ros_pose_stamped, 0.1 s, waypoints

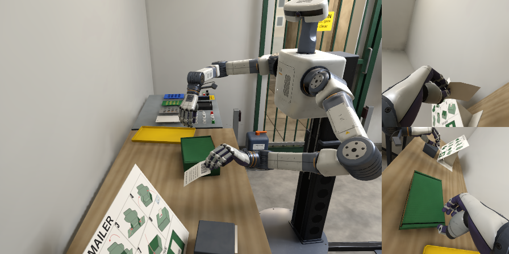R 551 -61 1011, 0 0 -100, 46 89 0, 34, tips 15 22 125, 21 71 126, 4 71 126, -13 72 122, -28 74 109. L 533 345 1023, 88 30 -36, -39 5 -92, 0, tips 15 -43 124, 21 -54 125, 4 -53 125, -13 -48 122, -27 -51 110. Base. Camera 660 1113 1528, -8 -91 -42, -99 10 -3
right_pose: {position: {x: 0.5512, y: -0.0613, z: 1.0112}, orientation: {x: 0.238, y: 0.971, z: 0.001, w: 0.001}}
right_gripper: {position: 0.0341}
right_thumb: {thumb_x: 0.0149, thumb_y: 0.0220, thumb_z: 0.1245}
right_index: {index_x: 0.0206, index_y: 0.0709, index_z: 0.1258}
right_middle: {middle_x: 0.0043, middle_y: 0.0713, middle_z: 0.1256}
right_ring: {ring_x: -0.0125, ring_y: 0.0720, ring_z: 0.1215}
right_little: {little_x: -0.0276, little_y: 0.0739, little_z: 0.1094}
left_pose: {position: {x: 0.5333, y: 0.3450, z: 1.0231}, orientation: {x: -0.626, y: 0.538, z: -0.286, w: 0.487}}
left_gripper: {position: 0.0000}
left_thumb: {thumb_x: 0.0151, thumb_y: -0.0429, thumb_z: 0.1237}
left_index: {index_x: 0.0208, index_y: -0.0545, index_z: 0.1249}
left_middle: {middle_x: 0.0044, middle_y: -0.0528, middle_z: 0.1255}
left_ring: {ring_x: -0.0128, ring_y: -0.0482, ring_z: 0.1220}
left_little: {little_x: -0.0274, little_y: -0.0508, little_z: 0.1096}
base: {forward: 0.0000, left: 0.0000, turn_left: 0.000}

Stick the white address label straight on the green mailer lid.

right_pose: {position: {x: 0.5506, y: -0.0617, z: 1.0114}, orientation: {x: 0.242, y: 0.970, z: 0.005, w: 0.003}}
right_gripper: {position: 0.0338}
right_thumb: {thumb_x: 0.0150, thumb_y: 0.0223, thumb_z: 0.1248}
right_index: {index_x: 0.0206, index_y: 0.0711, index_z: 0.1258}
right_middle: {middle_x: 0.0044, middle_y: 0.0715, middle_z: 0.1257}
right_ring: {ring_x: -0.0126, ring_y: 0.0719, ring_z: 0.1216}
right_little: {little_x: -0.0276, little_y: 0.0737, little_z: 0.1094}
left_pose: {position: {x: 0.5304, y: 0.2412, z: 1.0227}, orientation: {x: -0.620, y: 0.543, z: -0.290, w: 0.486}}
left_thumb: {thumb_x: 0.0161, thumb_y: -0.0547, thumb_z: 0.1192}
left_index: {index_x: 0.0203, index_y: -0.0471, index_z: 0.1220}
left_middle: {middle_x: 0.0046, middle_y: -0.0479, middle_z: 0.1232}
left_ring: {ring_x: -0.0127, ring_y: -0.0495, ring_z: 0.1219}
left_little: {little_x: -0.0274, little_y: -0.0507, little_z: 0.1096}
base: {forward: -0.0001, left: 0.0000, turn_left: 0.000}
